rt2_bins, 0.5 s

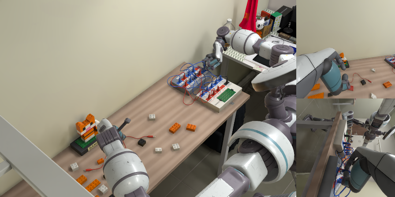R 771 -457 75, 42 76 -49, -85 52 10, 0, tips 24 45 133, 28 69 136, 9 56 79. L 638 399 277, 0 -58 -82, -100 1 0, 6, tips 24 -40 133, 26 -77 135, 9 -55 93. Camera -244 1157 1560, 50 -54 -68, -74 -67 -1

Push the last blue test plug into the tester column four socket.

0 127 132 128 128 128 128 255 128 128 128 128 128 128 128 128 128 128 128 128 128 128 128 242 128 128 128 128 128 128 128 128 128
